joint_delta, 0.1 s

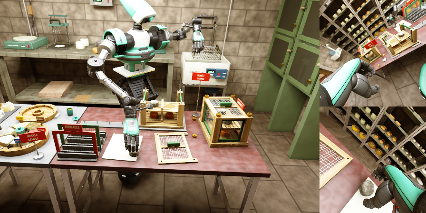R joints 67 55 -80 63 50 -49 58, 605 -479 70, -1 0 -100, 83 -56 -1, 72, tips 15 3 124, 21 90 125, 4 90 125, -12 91 122, -28 92 108. L joints 116 104 -82 132 110 -79 -5, 324 306 384, 0 0 -100, -79 61 0, 32, tips 15 -24 124, 21 -70 125, 4 -70 125, -13 -71 122, -28 -73 109. Torso joints 322. Base. Camera 1325 -1009 766, -63 61 -47, 68 73 3

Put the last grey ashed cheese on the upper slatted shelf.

R496495502482503508494499t500500500i500500500m500500500r500500500l501500500 Lt500500500i500499500m500500500r500500500l500501500 B500500500
